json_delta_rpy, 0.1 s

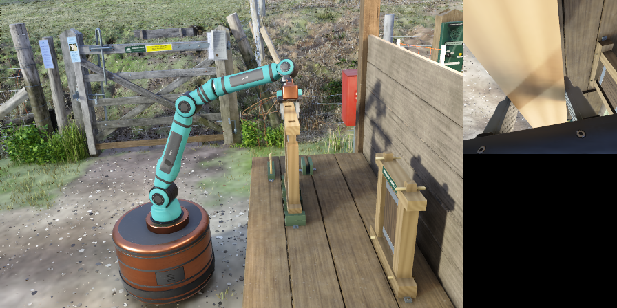R 844 78 455, 19 -38 -90, 90 44 0, 56. Base. Camera 1536 -1554 1011, -49 78 -38, 86 50 -8

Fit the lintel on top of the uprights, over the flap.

{"arm": {"position": {"x": -0.1, "y": 0.0, "z": -10.2}, "grip": 0.42}}
